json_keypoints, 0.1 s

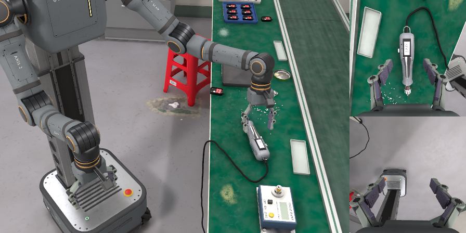R 531 -216 896, 0 0 -100, 0 -100 0, 106. L 622 385 868, 23 -13 -96, -49 -87 0, 78. Camera 1185 -487 1787, -57 49 -66, 65 76 1
{"right": {"points": [531.5, -215.5, 1015.7, 531.3, -152.7, 895.6, 531.3, -278.7, 895.8]}, "left": {"points": [593.7, 401.2, 984.0, 597.5, 342.9, 868.3, 645.8, 428.1, 868.4]}}

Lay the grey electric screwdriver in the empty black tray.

{"right": {"points": [531.5, -215.5, 1015.2, 531.4, -152.7, 895.1, 531.4, -278.6, 895.2]}, "left": {"points": [594.5, 401.0, 973.6, 598.2, 342.7, 857.9, 646.6, 427.9, 857.9]}}
